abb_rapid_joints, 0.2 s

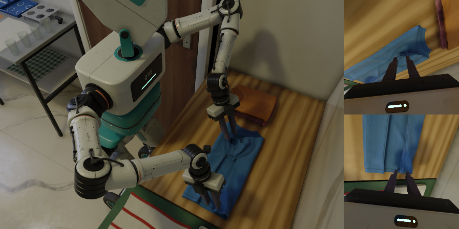R joints 112 43 -121 107 -98 61 -25, 534 -208 58, 35 0 -94, 94 1 35, 30. L joints 119 29 -126 119 76 -54 69, 475 99 65, 40 -9 -91, 41 91 9, 30. Torso joints 293. Base. Camera 606 -618 1013, -32 56 -77, 87 50 -1
T_ROB_R: MoveAbsJ [111.6,42.8,-120.9,106.7,-98.2,60.9,-24.9], vmax, fine, tool0;
T_ROB_R: g_MoveTo 29.8;
T_ROB_L: MoveAbsJ [119.2,28.8,-125.9,119.3,76.4,-53.8,68.6], vmax, fine, tool0;
T_ROB_L: g_MoveTo 30.4;
Set_torso [292.7];
Set_base [0.0,0.0,0.0];

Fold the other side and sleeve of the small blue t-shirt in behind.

T_ROB_R: MoveAbsJ [111.1,41.1,-119.6,102.0,-91.8,63.3,-30.3], vmax, fine, tool0;
T_ROB_L: MoveAbsJ [119.1,28.4,-124.6,114.5,86.3,-53.9,53.2], vmax, fine, tool0;
Set_base [0.1,0.0,0.0];
